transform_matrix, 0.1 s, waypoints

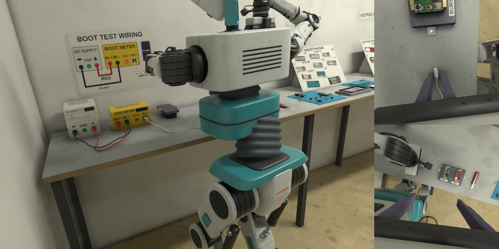R 186 -257 299, 0 0 -100, 0 -100 0, 128. L 309 -129 13, 0 -1 -100, -100 7 0, 22. Base. Camera -615 603 424, 81 -47 -34, -52 -85 -8
right matrix: 1.000 0.000 0.000 0.186 0.000 -1.000 0.000 -0.257 0.000 0.000 -1.000 0.299; gripper: 0.128
left matrix: -0.074 -0.997 0.002 0.309 -0.997 0.074 -0.005 -0.129 0.005 -0.002 -1.000 0.013; gripper: 0.022
base: 0.000 0.000 0.000

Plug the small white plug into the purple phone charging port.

right matrix: 1.000 0.000 0.000 0.185 0.000 -1.000 0.000 -0.256 0.000 0.000 -1.000 0.298
left matrix: -0.079 -0.997 0.002 0.309 -0.997 0.079 -0.007 -0.128 0.007 -0.003 -1.000 0.014; gripper: 0.000
base: 0.000 0.000 -0.001
